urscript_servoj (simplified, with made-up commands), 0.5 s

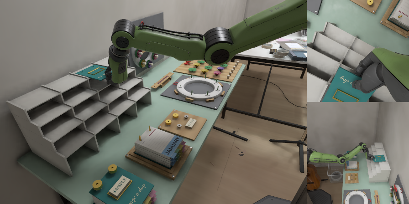R joints 50 34 52 -84 -139, 606 -607 216, 40 -84 -37, -19 32 -93, 0, tips 15 40 124, 24 54 125, 5 54 126, -10 40 65. Torso joints 756. Base. Camera 723 107 518, -33 -78 -53, -91 41 -5
servoj([0.8764, 0.5943, 0.9053, -1.4613, -2.4329])
rq_move(255)
set_thumb([0.015, 0.040, 0.124])
set_index([0.024, 0.054, 0.125])
set_middle([0.005, 0.054, 0.126])
set_ring([-0.010, 0.040, 0.065])
set_torso([0.756])
set_base([0.000, 0.000, 0.0000])

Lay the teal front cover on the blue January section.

servoj([0.8184, 0.6006, 1.0920, -1.5936, -2.4152])
set_thumb([0.026, 0.092, 0.080])
set_index([0.016, 0.024, 0.107])
set_middle([0.004, 0.024, 0.103])
set_ring([-0.010, 0.041, 0.059])
